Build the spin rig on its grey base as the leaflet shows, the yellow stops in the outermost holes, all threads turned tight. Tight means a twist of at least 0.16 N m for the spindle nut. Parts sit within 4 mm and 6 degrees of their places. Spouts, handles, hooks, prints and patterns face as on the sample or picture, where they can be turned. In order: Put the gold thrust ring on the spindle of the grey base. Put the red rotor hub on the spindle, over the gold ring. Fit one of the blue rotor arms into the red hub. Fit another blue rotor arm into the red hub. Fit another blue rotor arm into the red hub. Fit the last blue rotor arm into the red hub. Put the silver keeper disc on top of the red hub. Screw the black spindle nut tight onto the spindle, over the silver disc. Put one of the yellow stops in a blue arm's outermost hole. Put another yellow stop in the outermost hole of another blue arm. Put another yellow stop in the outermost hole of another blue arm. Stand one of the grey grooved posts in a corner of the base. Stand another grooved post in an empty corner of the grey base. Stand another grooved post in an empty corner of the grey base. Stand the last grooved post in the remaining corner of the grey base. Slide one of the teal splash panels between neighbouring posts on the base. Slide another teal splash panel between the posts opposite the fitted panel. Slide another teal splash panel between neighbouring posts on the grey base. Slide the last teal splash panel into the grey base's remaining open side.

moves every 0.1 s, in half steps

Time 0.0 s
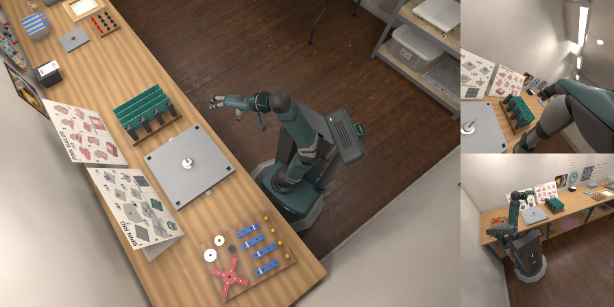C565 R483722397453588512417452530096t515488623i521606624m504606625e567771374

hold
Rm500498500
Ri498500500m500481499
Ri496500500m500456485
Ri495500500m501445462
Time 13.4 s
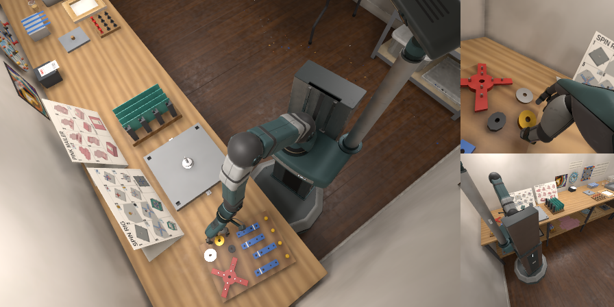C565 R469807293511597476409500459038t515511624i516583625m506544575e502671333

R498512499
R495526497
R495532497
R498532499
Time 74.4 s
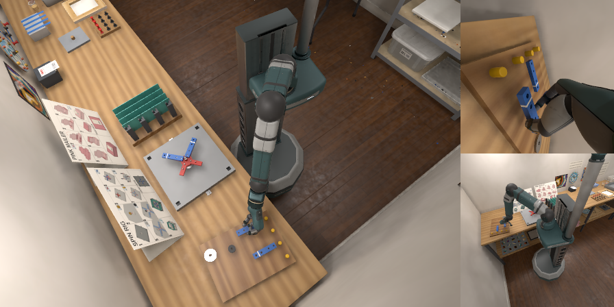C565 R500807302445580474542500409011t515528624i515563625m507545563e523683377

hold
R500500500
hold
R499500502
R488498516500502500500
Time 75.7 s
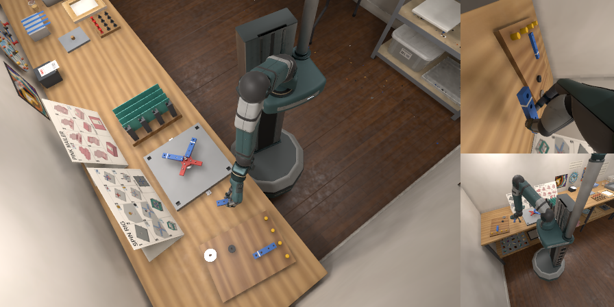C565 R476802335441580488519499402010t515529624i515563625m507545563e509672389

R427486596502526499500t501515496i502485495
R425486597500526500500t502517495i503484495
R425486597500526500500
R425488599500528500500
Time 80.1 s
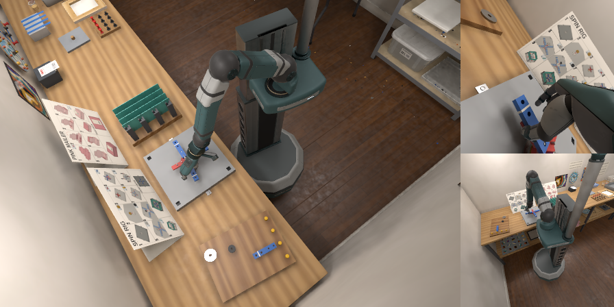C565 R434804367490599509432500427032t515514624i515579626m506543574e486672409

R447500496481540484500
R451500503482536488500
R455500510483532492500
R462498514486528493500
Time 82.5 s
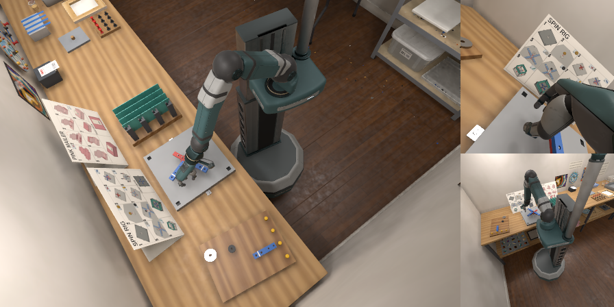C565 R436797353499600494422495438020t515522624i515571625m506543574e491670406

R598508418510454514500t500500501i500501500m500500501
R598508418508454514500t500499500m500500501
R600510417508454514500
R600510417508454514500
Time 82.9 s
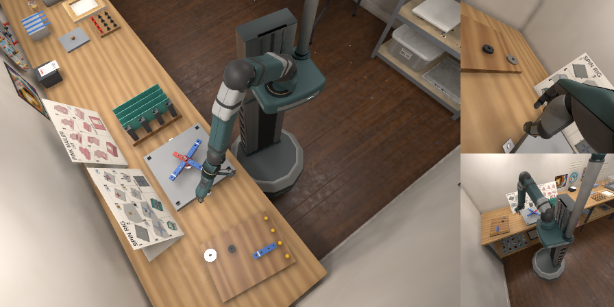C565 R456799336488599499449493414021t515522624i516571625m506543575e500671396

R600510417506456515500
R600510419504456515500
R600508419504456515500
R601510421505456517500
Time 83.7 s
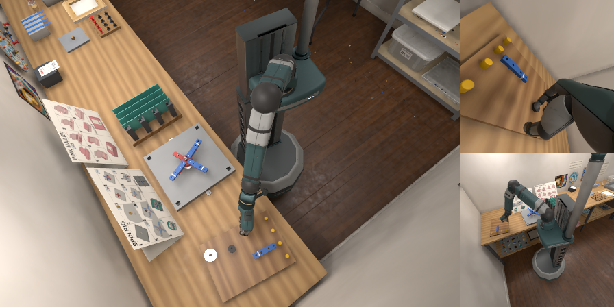C565 R497803302466593491514495401021t515521624i515571625m506543575e520679380

R598510424501460518500
R594510427498462517500
R586510435498468515500
R564514454499476511500
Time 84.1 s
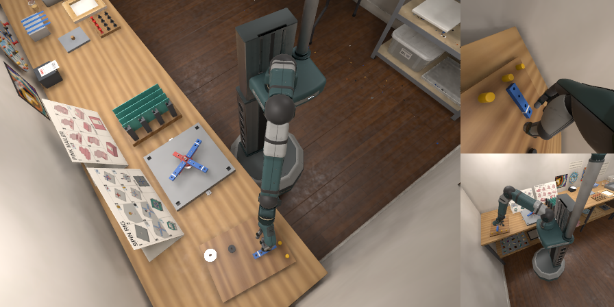C565 R516805286457588480541499409021t515521624i515571625m506543575e530686374

R538520473500486506500
R520514488
R507504496
hold
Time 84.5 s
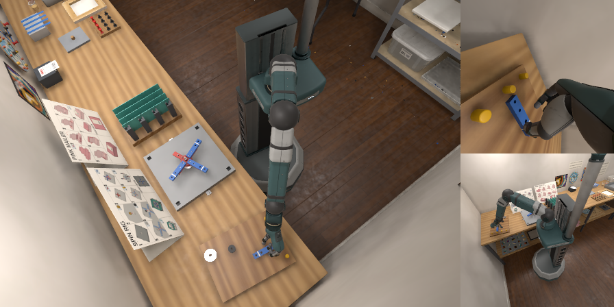C565 R521808282456587477546500411021t515521624i515571625m506543575e533690372

hold
R500512500
R498524501
R498530501
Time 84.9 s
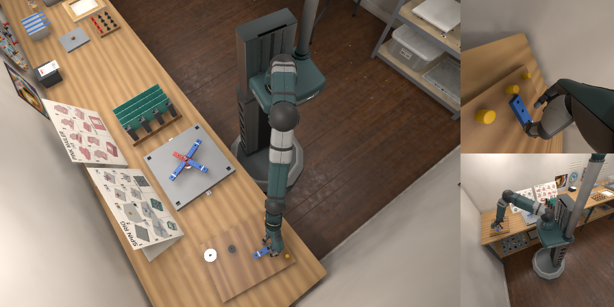C565 R521810282456587477546500411021t515521624i515571625m506543575e533692371

R498528501
R500524500
R500518500
R500510500
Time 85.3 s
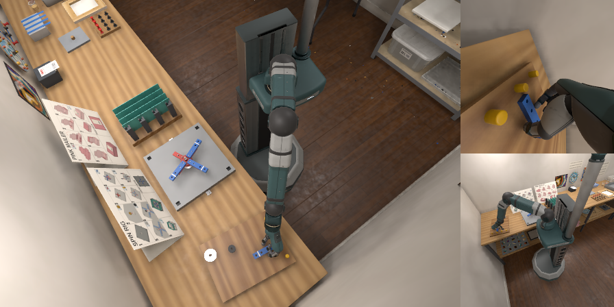C565 R521816282456587477546500411021t515521624i515571625m506543575e533696369

R500504500
Rt500505500i500496500
hold
Ri500495500
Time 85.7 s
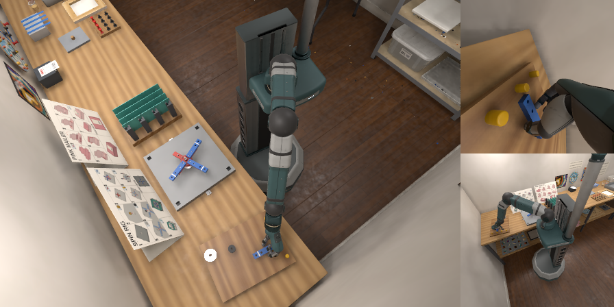C565 R521816282456587477546500411017t515524624i515570625m506543575e533696369

Rt500504500i500495500
Ri500494500
Rt500504500i500494500
Ri501493499
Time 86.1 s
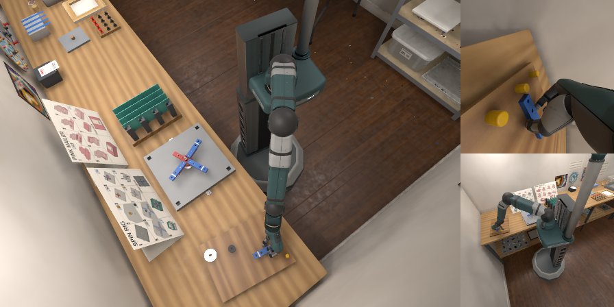C565 R521816282456587477546500411012t515528624i515566626m506543575e533696369

Rt500504500i501492499
Rt501503499i501494498m500500499
Rt501509498i502489497m500500497
Rt502516495i503483494
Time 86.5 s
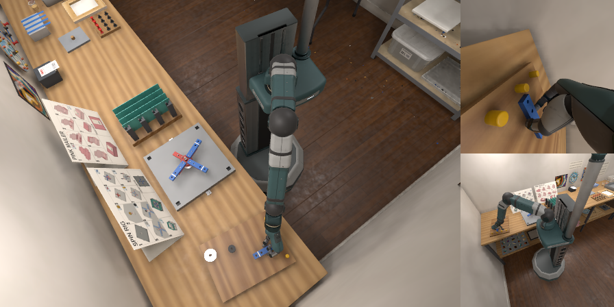C565 R521816282456587477546500411010t515529624i515564625m506543574e533696369

Rt502517495m500500497
Ri503483495m500500497
Rm500500497
Rm500500497
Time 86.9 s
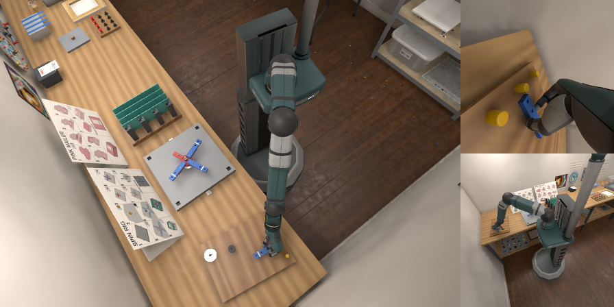C565 R521816282456587477546500411009t515530624i516563626m507544570e533696369

Rm500500497
hold
R501502502i502483494m500500497
R501494502
R498484501m500500497
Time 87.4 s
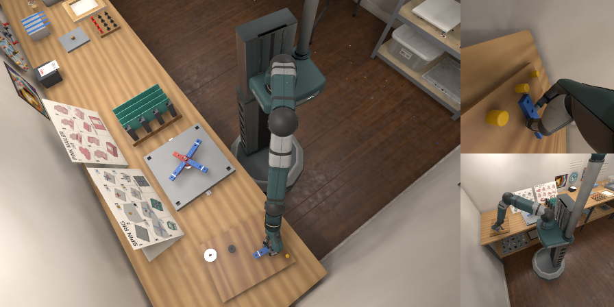C565 R521815282456587477546500411009t515529624i515563626m507544565e533696369

R498470501t502512497i502488497m500501498
R500464500t501507498i501493498m500501498
R500464500
R500468500
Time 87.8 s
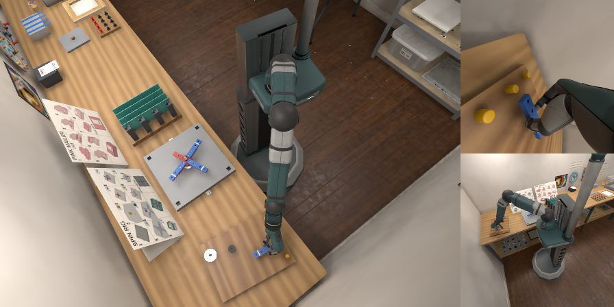C565 R521809282456587477546500411010t515529624i515563626m507545563e533691371

R500482500t501508498
hold
R500500500
hold
hold
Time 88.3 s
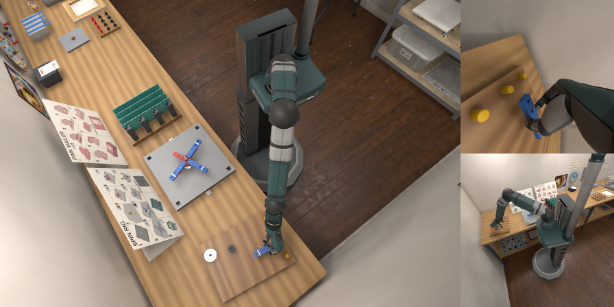C565 R521806282456587477546500411010t515529624i515563626m507545563e533689372

hold
R498478501
R495452503500502500500
R484424517500504500500
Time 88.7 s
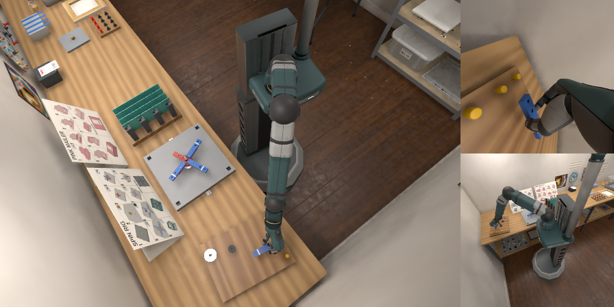C565 R520799283456587478546500411010t516529624i515563626m507545563e533685374

R468412536500506500500
R445430558500510500500t500509498i501491498
R425458576500514500500t501511497i502490497
R413482586500518500500t501513497i502488497
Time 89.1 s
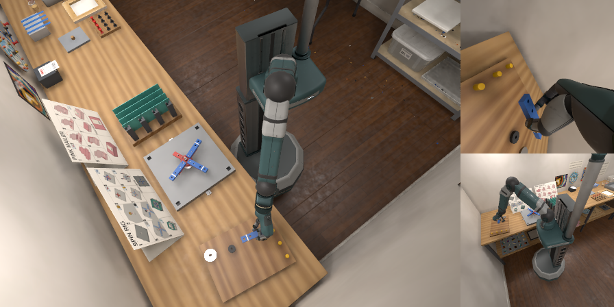C565 R508786297454587481538499407010t515529624i515563626m507545563e529670384

R410496590502520501500t501514496i502486496
R411500592502520501500t501516495i502485495
R409500593501520502500t502517495i503483494
R409500591501522502500t501517495
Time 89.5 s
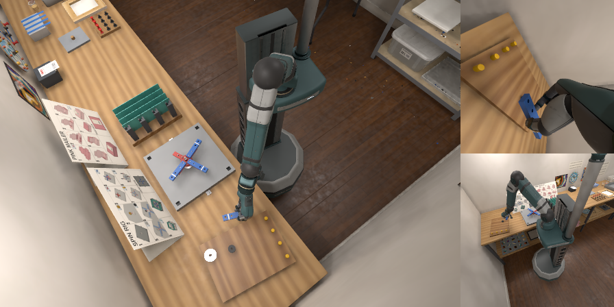C565 R489786316451587488523500403009t516530624i516563626m507545563e521664392

R409500591501524502500
R409502591501524502500
R409500591502524501500
R407500592502526501500
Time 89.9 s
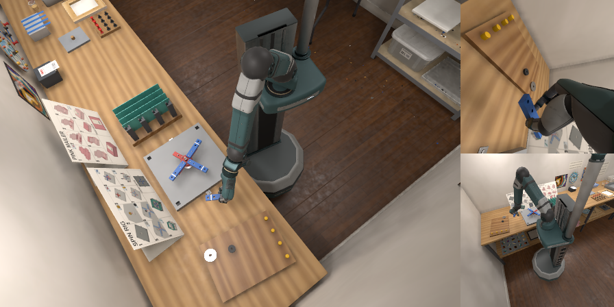C565 R470786336450586497506500400009t515530624i516563626m507545563e513660399

R407500592501526502500
R409500593501526502500
R409500593501528502500
R407500592501528502500
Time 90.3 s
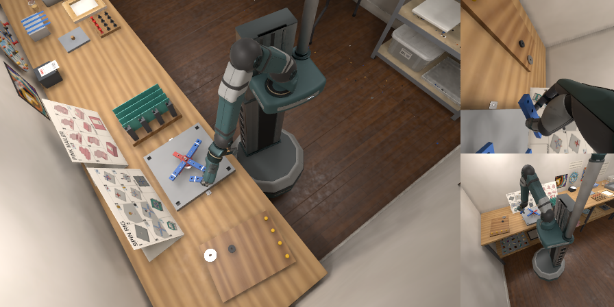C565 R451786355450586507486500401009t515530624i516563626m507545563e504659407

R407500593502528501500
R408500595502528501500
R409500593502526501500
R407500593502526501500
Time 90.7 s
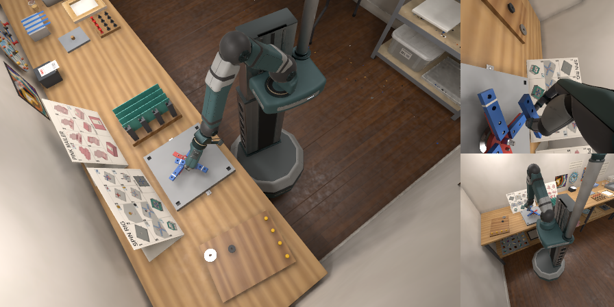C565 R434786372452586517469501405009t515530624i516563626m507545563e496659415

R409504593501526502500
R416522587501524502500
R429538573501520502500t503517495
R455550547501512502500
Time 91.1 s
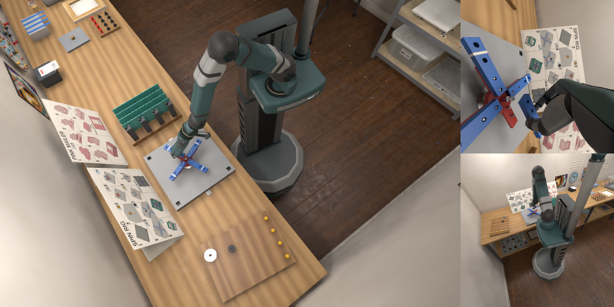C565 R416792391455586525452501413009t516530624i516563626m507545563e486664422

R481550522
R496530507t501515496i501486496
R498510501500500500500t501509498i501491498
Rt501508498i501493498
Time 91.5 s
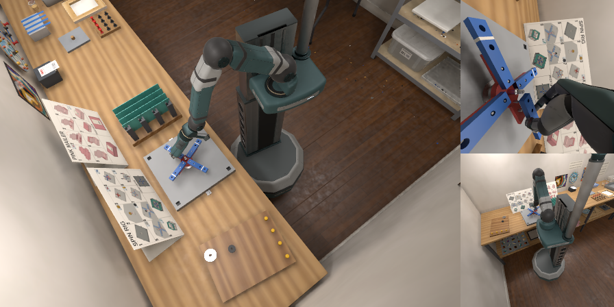C565 R414797393455585526451501413010t516530624i515564626m507545563e481669421

R500500500
hold
R501500502501498504500t500507498
R501502504503496505500
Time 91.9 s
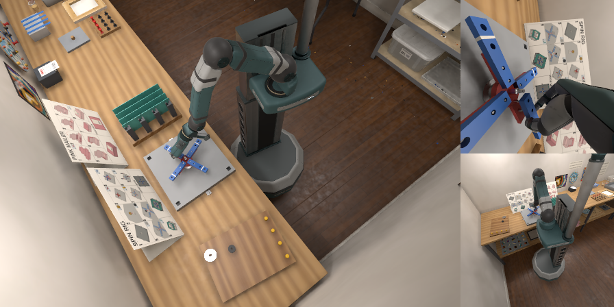C565 R414798393453585526451500413010t516529624i516564626m507545563e481670421

R501504502503496503500
R500506500501498502500
R500510500
R500512500
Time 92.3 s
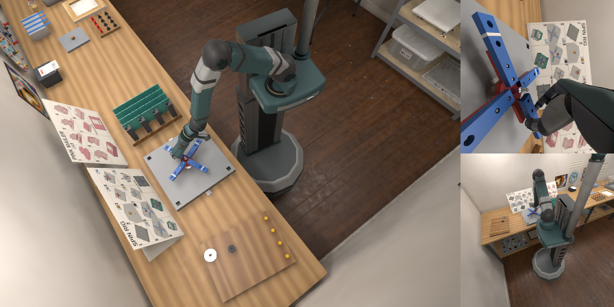C565 R414799393452584526453500412010t516529624i516564626m507545563e480671421

R500514500
R500514500
R500514500
R502514499
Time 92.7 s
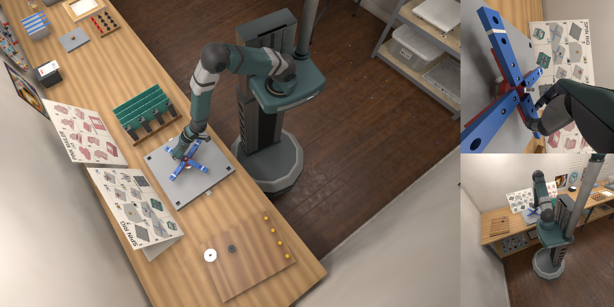C565 R414802393452584526453500412010t516529624i516564626m507545563e478673420

hold
R500502500
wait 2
Rt500504499i500496499
Rt499500500i500499500
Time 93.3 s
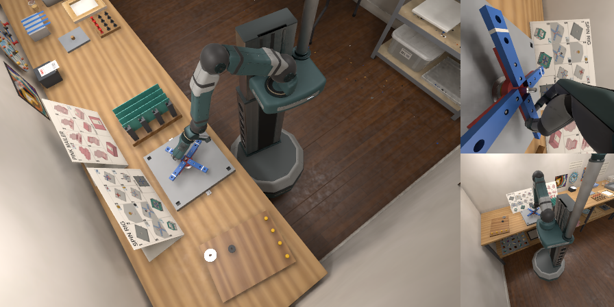C565 R414803393452584526453500412011t516529624i515564626m507545563e478674420

R495502505501502502500t500498500i500502500
R491504513t500496500i500504500
R494504522500504500500
R500502529500506500500t500499500
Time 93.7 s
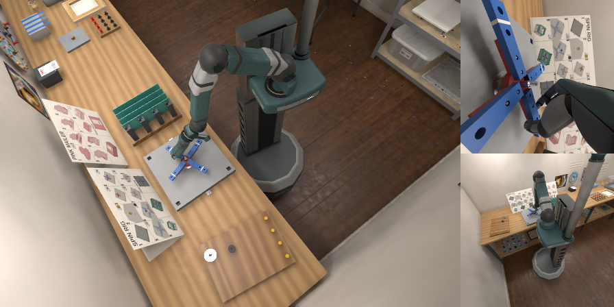C565 R413804397452583527450500413016t516525624i515568626m507545563e477675421

R510500528498506499500i500501500
R516498522497506497500
R514498515499506496500i500501500m500500502
R509498510499504496500m500499505
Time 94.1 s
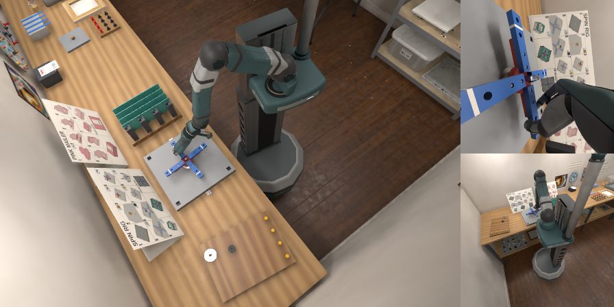C565 R416804401455585528447500415017t516526624i515570626m507545564e477673423

R505486505t500499500m500499505
R502472501i500499499
R500460500
R500460500m500500502
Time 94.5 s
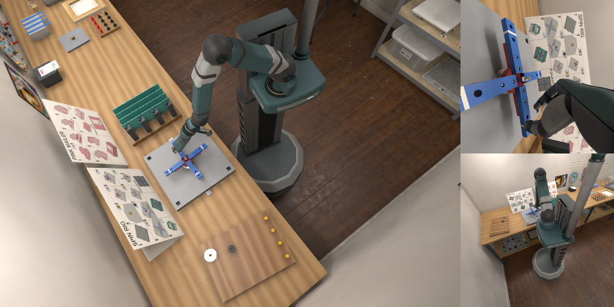C565 R416797401456585528447500416016t516525624i515569625m507544568e480669424

R500474500m500499503
Rm499500505
Rm500499503
Rt499500500m500500502
Rm500501502
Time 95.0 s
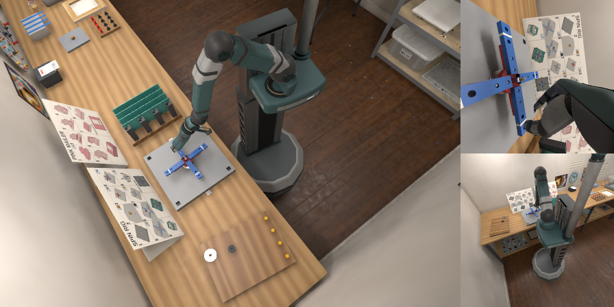C565 R416795401456585528447500416016t515525624i515569625m507543573e482666425

Rt499496501i499505501
Rt500485502i499517502
Rt500473501i500528500
Rt501469498i501529498
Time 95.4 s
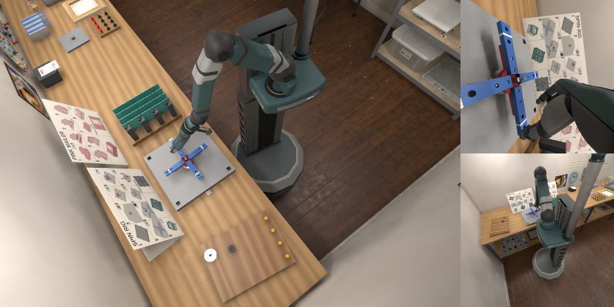C565 R416795401456585528447500416048t515505626i514592626m506544574e482666425

Rt500477497i501519497
hold
hold
hold
